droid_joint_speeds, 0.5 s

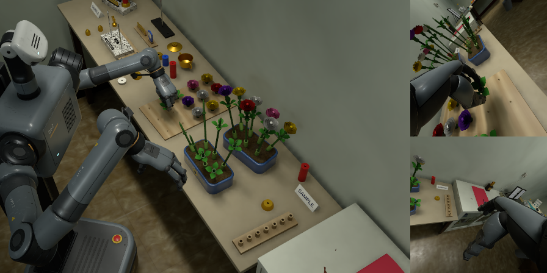R joints 68 74 -24 110 -103 100 -135, 500 -176 1260, 0 0 -100, 100 0 0, 96, tips 17 -13 122, 29 106 123, 6 107 125, -18 107 121. L joints -27 26 33 120 70 -81 -58, 340 462 861, 9 2 -100, -77 63 -6, 10, tips 16 -28 123, 25 -64 124, 6 -44 63, -13 -42 57. Torso joints 696. Base. Camera 758 -931 2333, -12 64 -76, 98 19 1

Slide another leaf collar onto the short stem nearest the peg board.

[0.00, 0.00, 0.00, 0.00, 0.00, 0.00, 0.00, 0.00, 0.000, 0.000, 0.000, 0.000, 0.000, 0.000, 0.000, 0.000, 0.000, 0.000, 0.000, 0.000, 0.17, 0.15, -0.04, 0.17, 0.28, -0.21, -0.25, 1.00, 0.000, 0.000, 0.000, 0.000, 0.000, 0.000, 0.000, 0.000, 0.000, 0.000, 0.000, 0.000, 0.000, 0.000, 0.000, 0.000]
